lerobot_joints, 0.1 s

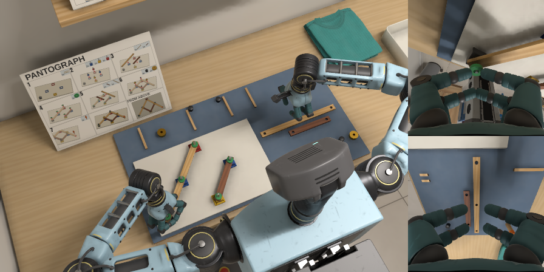R joints 102 60 -103 117 -86 85 -124, 423 -223 957, 0 0 -100, 100 1 0, 23, tips 19 -19 109, 19 20 109, -19 19 109, -19 -19 109. L joints 87 88 -108 136 -85 80 -14, 253 265 879, -29 -17 -94, 50 -87 0, 11, tips 19 14 109, 19 -13 109, -19 -5 108, -19 6 107. Torso joints 689. Base. Camera -139 309 2242, 41 -16 -90, -39 -92 -1
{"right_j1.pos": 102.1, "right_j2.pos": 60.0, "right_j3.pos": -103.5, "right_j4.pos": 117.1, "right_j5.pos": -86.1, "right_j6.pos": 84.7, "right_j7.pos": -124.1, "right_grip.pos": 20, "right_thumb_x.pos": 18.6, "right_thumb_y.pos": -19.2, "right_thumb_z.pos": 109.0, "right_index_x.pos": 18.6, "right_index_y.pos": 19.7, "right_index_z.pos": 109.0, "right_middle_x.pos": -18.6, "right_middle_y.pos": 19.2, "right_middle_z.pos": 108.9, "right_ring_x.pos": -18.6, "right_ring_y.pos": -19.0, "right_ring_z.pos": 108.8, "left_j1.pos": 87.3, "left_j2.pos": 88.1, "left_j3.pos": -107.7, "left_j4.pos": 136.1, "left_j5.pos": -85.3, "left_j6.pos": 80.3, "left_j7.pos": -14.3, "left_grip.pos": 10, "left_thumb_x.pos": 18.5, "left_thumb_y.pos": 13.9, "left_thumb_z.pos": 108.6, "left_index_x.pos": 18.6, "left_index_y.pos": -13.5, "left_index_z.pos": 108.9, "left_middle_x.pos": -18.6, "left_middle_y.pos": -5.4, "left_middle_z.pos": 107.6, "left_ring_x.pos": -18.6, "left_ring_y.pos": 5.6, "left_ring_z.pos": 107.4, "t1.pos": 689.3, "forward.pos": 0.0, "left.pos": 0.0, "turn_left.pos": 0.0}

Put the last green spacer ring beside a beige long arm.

{"right_j1.pos": 102.1, "right_j2.pos": 59.9, "right_j3.pos": -103.5, "right_j4.pos": 117.1, "right_j5.pos": -86.1, "right_j6.pos": 84.7, "right_j7.pos": -124.1, "right_grip.pos": 20, "right_thumb_x.pos": 18.6, "right_thumb_y.pos": -19.1, "right_thumb_z.pos": 109.1, "right_index_x.pos": 18.6, "right_index_y.pos": 19.2, "right_index_z.pos": 109.0, "right_middle_x.pos": -18.6, "right_middle_y.pos": 19.3, "right_middle_z.pos": 108.9, "right_ring_x.pos": -18.6, "right_ring_y.pos": -19.0, "right_ring_z.pos": 108.0, "left_j1.pos": 86.4, "left_j2.pos": 87.5, "left_j3.pos": -108.2, "left_j4.pos": 135.4, "left_j5.pos": -86.3, "left_j6.pos": 79.1, "left_j7.pos": -14.5, "left_grip.pos": 0, "left_thumb_x.pos": 18.5, "left_thumb_y.pos": 7.8, "left_thumb_z.pos": 104.6, "left_index_x.pos": 18.6, "left_index_y.pos": -3.5, "left_index_z.pos": 101.9, "left_middle_x.pos": -18.6, "left_middle_y.pos": 1.2, "left_middle_z.pos": 102.7, "left_ring_x.pos": -18.6, "left_ring_y.pos": -1.1, "left_ring_z.pos": 102.5, "t1.pos": 689.3, "forward.pos": 0.1, "left.pos": 0.0, "turn_left.pos": 0.0}
